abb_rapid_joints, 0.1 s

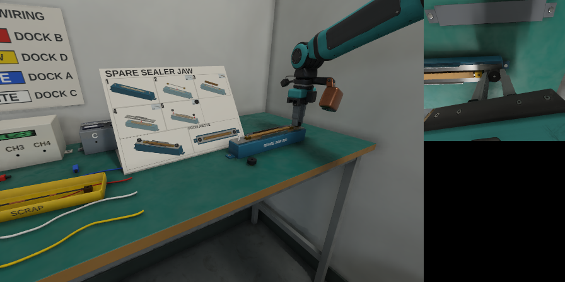R joints 21 1 108 0 71 155, 619 -209 70, 0 0 -100, 8 -100 0, 26. Camera 230 461 278, 76 -54 -37, -58 -81 -1
MoveAbsJ [20.6,1.4,107.7,0.2,70.6,154.8], vmax, fine, tool0;
g_MoveTo 25.7;

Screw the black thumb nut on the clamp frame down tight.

MoveAbsJ [20.7,1.4,107.8,0.2,70.6,164.6], vmax, fine, tool0;
g_MoveTo 0.0;
